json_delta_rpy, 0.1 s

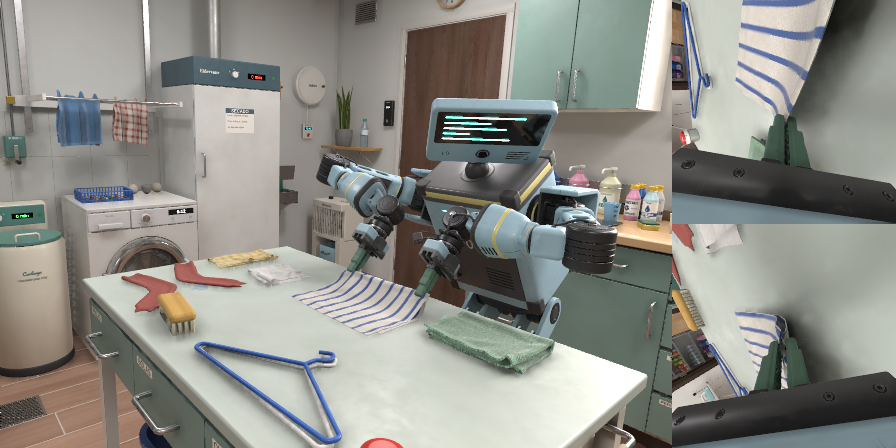R 516 -120 911, 66 0 -75, -75 -1 -66, 8. L 518 126 914, 67 1 -74, -74 0 -67, 2. Base. Camera 1402 835 1300, -64 -74 -20, -76 65 3

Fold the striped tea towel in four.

{"right": {"position": {"x": -6.2, "y": -0.2, "z": -5.0}, "rotation": {"roll": 0.4, "pitch": -0.4, "yaw": 0.0}, "grip": 0.08}, "left": {"position": {"x": -6.7, "y": 0.1, "z": -5.4}, "rotation": {"roll": -0.2, "pitch": -0.2, "yaw": 0.1}, "grip": 0.03}}
